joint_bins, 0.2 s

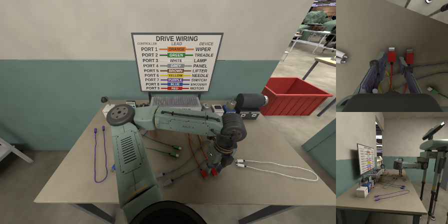R joints -32 93 81 136 -101 -93 59, 480 -197 27, -5 0 -100, -28 96 1, 33. Torso joints 603. Base. Head 0 40. Camera 241 0 542, 77 0 -64, 0 -100 0

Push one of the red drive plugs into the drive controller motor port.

128 127 131 128 131 129 128 69 130 128 128 128 128 128
